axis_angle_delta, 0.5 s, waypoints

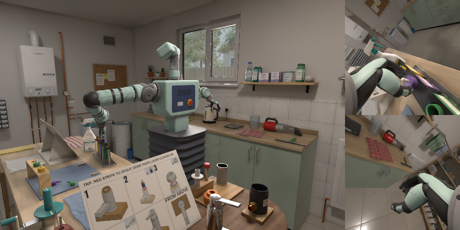R 31 -561 291, 0 0 -100, -72 -69 0, 40, tips 12 13 104, 18 66 105, 3 66 105. L 369 351 170, 2 2 -100, -95 32 -1, 35, tips 14 -15 105, 18 -62 106, 3 -63 105. Base. Camera -973 1001 571, 69 -70 -17, -71 -70 -1

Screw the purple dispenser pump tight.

right position: 0.0 0.0 0.0; gripper: 4.0; thumb: 0.0 0.0 0.0; index: 0.0 0.0 0.0; middle: 0.0 0.0 0.0
left position: 0.1 0.0 0.6; rotation: -0.62 0.66 0.43 1.4; gripper: 3.6; thumb: -0.1 0.0 0.0; index: 0.0 -0.1 0.0; middle: 0.1 0.0 0.0
base: 0.0 0.0 0.0
